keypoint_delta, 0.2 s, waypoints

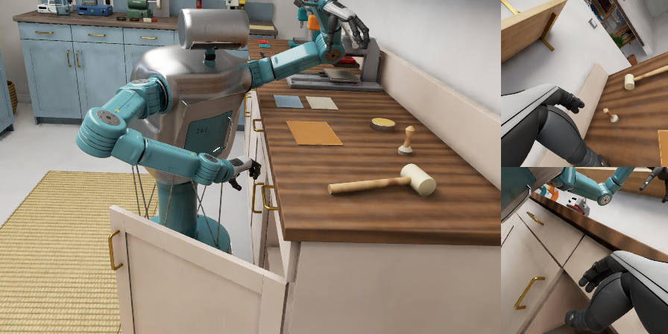R 21 618 1162, 27 85 45, 67 -50 54, 44, tips 15 17 124, 21 76 126, 4 76 125. L 298 219 1299, 19 97 -17, -71 26 65, 96, tips 15 12 123, 21 -106 124, 4 -106 125. Camera 965, 3 44 90, 100 -6 0

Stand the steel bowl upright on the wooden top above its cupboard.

R509549488498502492499512483t500500500i500500500m500500500 L501501500
